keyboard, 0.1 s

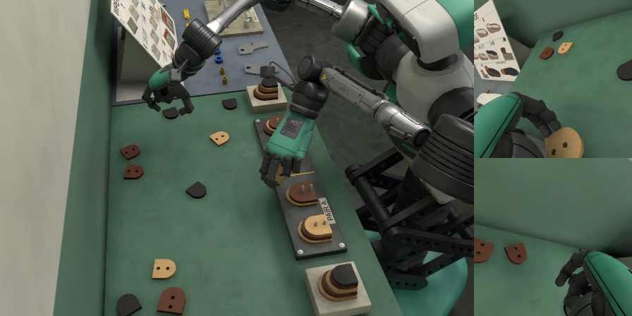R -165 663 810, 7 100 -1, -94 7 34, 31, tips 16 15 110, 16 80 113, 6 43 73, -10 40 65, -21 39 58. L 76 684 636, -2 100 0, 54 1 84, 44, tips 15 -17 125, 24 -75 126, 6 -75 125, -10 -42 60, -21 -40 54. Camera 1624, -1 71 70, 100 1 0

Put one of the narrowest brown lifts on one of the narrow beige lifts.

R> a17 f11 s11 e3 z2 L> d12 r3 s3 q8 x14
